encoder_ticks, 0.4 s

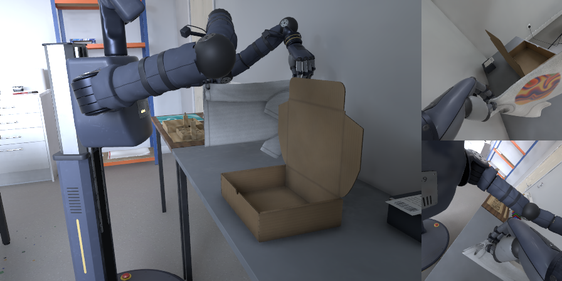R joints 103 19 -72 107 120 -72 -17, 331 72 334, 0 0 -100, -34 94 0, 0, tips 16 42 123, 21 56 125, 5 56 125, -12 50 122, -28 52 109. L joints 89 25 -45 54 87 -98 -41, 650 184 331, 0 1 -100, -34 94 1, 0, tips 16 -47 121, 21 -59 125, 4 -55 124, -12 -52 122, -28 -54 109. Torso joints 630. Base. Camera 419 -1044 433, -7 96 -25, 100 7 -4
3225,2267,1233,3269,3415,1231,1857,0,16,42,123,21,56,125,5,56,125,-12,50,122,-28,52,109,3065,2335,1536,2657,3041,928,1579,0,16,-47,121,21,-59,125,4,-55,124,-12,-52,122,-28,-54,109,630,0,0,2048

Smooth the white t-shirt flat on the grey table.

3206,2259,1215,3287,3387,1254,1867,0,21,80,99,19,32,114,5,43,119,-12,50,122,-28,52,109,3030,2358,1544,2695,3044,939,1580,0,21,-80,99,20,-35,114,5,-46,119,-12,-52,122,-28,-54,109,630,0,0,2048
